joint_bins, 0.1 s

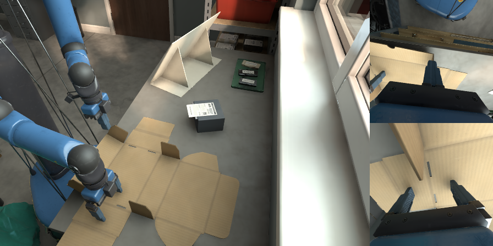R joints -4 18 74 1 -88 -6, 557 -183 16, 8 1 -100, -17 99 0, 92. L joints -36 -3 113 -6 -104 44, 377 29 86, 14 2 -99, -18 98 -1, 0. Torso joints 694. Base. Camera 939 -391 738, -34 62 -71, 88 48 0

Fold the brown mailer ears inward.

128 128 128 128 128 128 249 133 133 124 128 127 123 0 128 128 128 128
